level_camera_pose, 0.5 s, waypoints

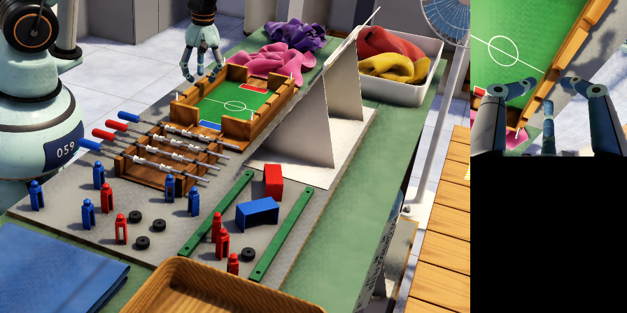R -54 634 1466, 0 100 0, -91 0 42, 45, tips 0 -31 147, 26 15 147, -26 15 147. Base. Camera 726, 3 52 85, 100 -6 0
R487659617500600500409500542045t500500500i500500500m500500500 B500500500

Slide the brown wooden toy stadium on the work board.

R487663617500600500409500542046t500500501
